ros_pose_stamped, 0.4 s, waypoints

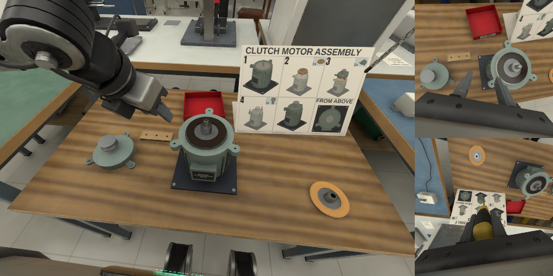R 393 -259 473, 29 3 -96, -36 93 -9, 29. L 374 147 245, 42 -15 -89, -32 -95 0, 50. Base. Head 6 51. Camera 116 8 490, 63 7 -78, 11 -99 0
right_pose: {position: {x: 0.3928, y: -0.2587, z: 0.4733}, orientation: {x: -0.190, y: 0.970, z: -0.016, w: 0.148}}
right_gripper: {position: 0.0289}
left_pose: {position: {x: 0.3737, y: 0.1474, z: 0.2452}, orientation: {x: 0.960, y: -0.160, z: 0.227, w: 0.039}}
left_gripper: {position: 0.0496}
base: {forward: 0.0000, left: 0.0000, turn_left: 0.000}
head: {pan: 0.107, tilt: 0.888}

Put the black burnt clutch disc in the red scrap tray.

right_pose: {position: {x: 0.3927, y: -0.2587, z: 0.4735}, orientation: {x: -0.189, y: 0.971, z: -0.015, w: 0.148}}
right_gripper: {position: 0.0005}
left_pose: {position: {x: 0.3667, y: 0.0555, z: 0.2371}, orientation: {x: 0.936, y: -0.232, z: 0.259, w: 0.062}}
base: {forward: -0.0001, left: -0.0001, turn_left: 0.000}
